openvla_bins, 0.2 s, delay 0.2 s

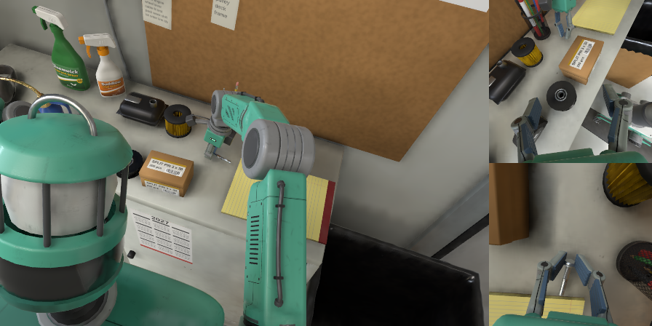R -102 -32 1064, -28 52 81, 37 -72 59, 16. L -348 -28 904, 58 26 77, 38 76 -53, 95. Base. Camera 1863, 11 -60 -79

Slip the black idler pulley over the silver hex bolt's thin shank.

131 112 101 135 114 137 15 128 128 128 128 128 128 209 128 128 128
